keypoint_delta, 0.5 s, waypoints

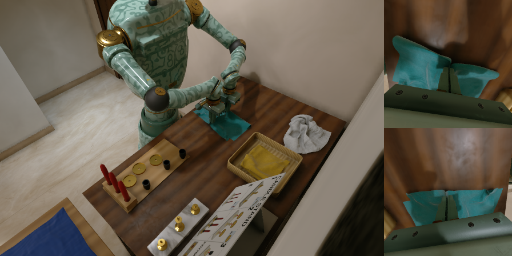R 83 847 871, 0 100 1, -73 0 68, 2. L 166 848 953, 1 100 1, 74 0 -67, 2. Base. Camera 897, -2 72 69, 100 2 0

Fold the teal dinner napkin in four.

R500517501502499496496499502 L499517500497499502504499496 B500500500
